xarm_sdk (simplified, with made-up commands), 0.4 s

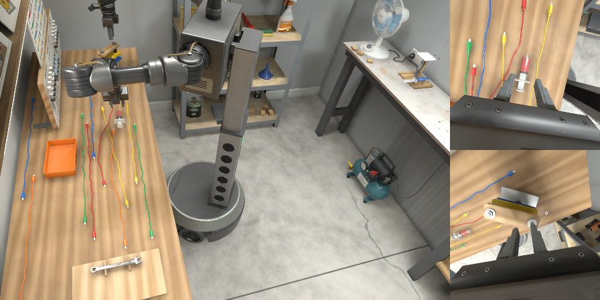R 617 -181 1101, 1 0 -100, 30 -95 0, 24. L 438 167 963, 16 -30 -94, -89 -46 0, 40. Base. Camera -222 1304 2050, 7 -68 -73, -97 -22 12
right.set_servo_cartesian([616.6, -181.3, 1101.2, 179.8, -0.3, 17.6])
right.set_gripper_position(185)
left.set_servo_cartesian([438.0, 166.9, 963.2, -179.9, -19.8, -62.7])
left.set_gripper_position(311)
base.move(0.0, 0.0, 0.0)

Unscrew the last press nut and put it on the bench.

right.set_servo_cartesian([632.4, -104.4, 1102.0, 180.2, -0.1, -7.9])
left.set_servo_cartesian([438.0, 166.5, 963.0, -179.9, -19.7, -62.7])
base.move(0.1, 0.0, 0.0)
